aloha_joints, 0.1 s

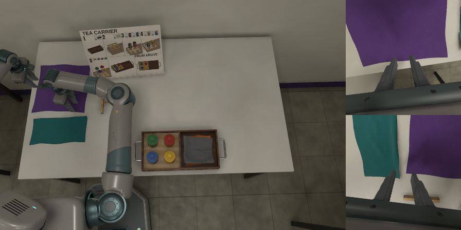R joints 92 12 -98 82 100 -85 -6, 614 9 101, -14 1 -99, 96 -26 -14, 40. L joints 86 22 -88 52 87 -87 -66, 791 229 82, 0 0 -100, -99 12 0, 33. Torso joints 695. Base. Camera 60 -456 1417, 32 -4 -95, -12 -99 0
[1.496, 0.385, -1.540, 0.912, 1.516, -1.524, -1.160, 0.26, 1.607, 0.208, -1.710, 1.426, 1.753, -1.483, -0.107, 0.31, 0.695, 0.000, 0.000, 0.000]

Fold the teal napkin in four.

[1.494, 0.386, -1.541, 0.913, 1.515, -1.522, -1.160, 0.26, 1.623, 0.189, -1.738, 1.463, 1.755, -1.445, 0.101, 0.33, 0.697, 0.000, 0.000, 0.000]
